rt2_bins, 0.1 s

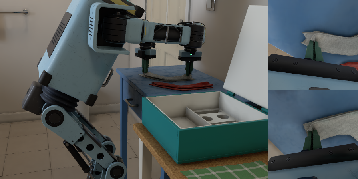R 541 53 177, -1 1 -100, -99 11 1, 3. L 343 186 176, -1 0 -100, 47 -88 0, 3. Base. Camera -225 -1420 559, 29 92 -28, 95 -30 1

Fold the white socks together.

0 130 127 128 128 128 128 171 127 130 129 128 128 128 156 128 128 128
